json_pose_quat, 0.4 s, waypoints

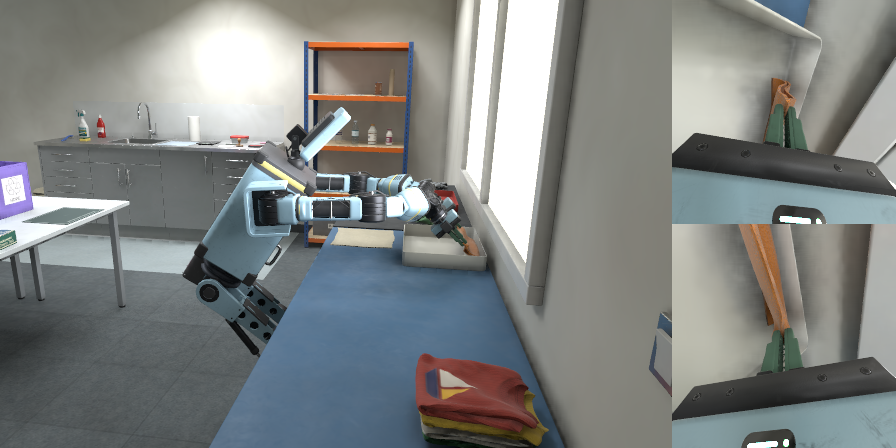R 784 -110 88, 70 -13 -70, 69 -13 71, 4. L 822 111 86, 70 -12 -70, 69 -13 71, 4. Base. Camera 239 -1915 662, 3 96 -27, 100 -3 2
{"right": {"position": [0.784, -0.110, 0.088], "rotation": [0.298, 0.710, 0.588, 0.247], "gripper": 0.004}, "left": {"position": [0.822, 0.111, 0.086], "rotation": [0.295, 0.708, 0.591, 0.251], "gripper": 0.004}, "base": [0.000, 0.000, 0.000]}

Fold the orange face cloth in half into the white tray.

{"right": {"position": [0.758, -0.106, 0.057], "rotation": [0.273, 0.721, 0.597, 0.222], "gripper": 0.000}, "left": {"position": [0.796, 0.116, 0.055], "rotation": [0.267, 0.719, 0.600, 0.228], "gripper": 0.000}}
